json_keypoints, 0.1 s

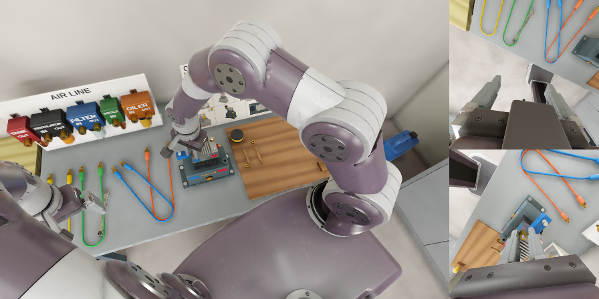R 430 -13 210, 0 -1 -100, 83 56 -1, 21. L 352 317 321, 0 0 -100, 0 -100 0, 94. Base. Camera 63 97 906, 41 -25 -88, -52 -85 0
{"right": {"points": [430.4, -12.3, 329.6, 413.0, -24.7, 209.8, 446.6, -1.8, 209.4]}, "left": {"points": [352.3, 317.0, 441.0, 352.0, 259.8, 321.1, 352.0, 373.8, 320.9]}, "base": [0.0, 0.0, 0.000]}

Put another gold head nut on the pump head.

{"right": {"points": [430.8, -12.1, 330.7, 410.4, -26.6, 211.0, 449.9, 0.0, 210.5]}, "left": {"points": [352.1, 316.8, 441.1, 352.0, 259.7, 321.1, 352.0, 373.7, 321.1]}, "base": [0.0, -0.1, 0.000]}
